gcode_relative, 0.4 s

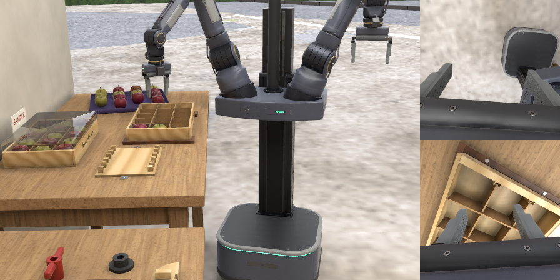R 303 -426 108, 1 -1 -100, -74 68 -1, 68. L 253 400 251, 0 0 -100, 0 -100 0, 110. Base. Camera 2260 348 578, -91 -26 -31, -27 96 -3

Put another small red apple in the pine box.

T1 G91 G1 X-86.2 Y-34.3 Z1.7 A0.2 B-0.2 C-4.6 S67.6
T2 G91 G1 X-0.4 Y-0.1 Z0.1
